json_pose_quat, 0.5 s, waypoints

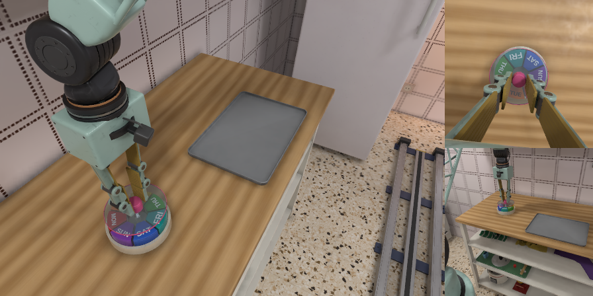R 850 202 105, -1 -1 -100, 3 100 -1, 31. Camera 508 444 611, 34 -64 -69, -88 -48 1
{"arm": {"position": [0.850, 0.202, 0.105], "rotation": [0.002, -0.015, -1.000, 0.007], "gripper": 0.031}}

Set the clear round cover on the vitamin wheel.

{"arm": {"position": [0.850, 0.206, 0.104], "rotation": [0.002, -0.012, -1.000, -0.001], "gripper": 0.000}}
